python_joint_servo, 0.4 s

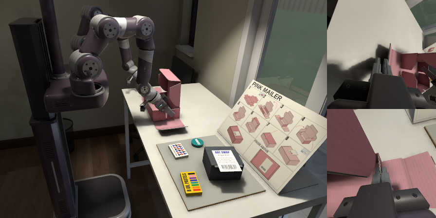R joints -18 35 44 107 18 -49 3, 462 -114 862, 69 -2 -72, -4 -100 -1, 6. L joints 33 27 71 69 -83 -47 65, 454 254 849, 59 -48 -65, -4 -82 57, 10. Torso joints 747. Base. Camera 64 -1096 1433, 30 84 -46, 95 -32 4
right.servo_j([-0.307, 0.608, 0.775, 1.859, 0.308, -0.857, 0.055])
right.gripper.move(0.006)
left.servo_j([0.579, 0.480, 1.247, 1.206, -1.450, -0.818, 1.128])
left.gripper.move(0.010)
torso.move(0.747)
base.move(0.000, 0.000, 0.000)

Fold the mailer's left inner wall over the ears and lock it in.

right.servo_j([-0.305, 0.630, 0.771, 1.839, 0.300, -0.838, 0.044])
right.gripper.move(0.000)
left.servo_j([0.514, 0.314, 1.260, 1.343, -1.399, -0.803, 1.144])
left.gripper.move(0.038)
torso.move(0.746)
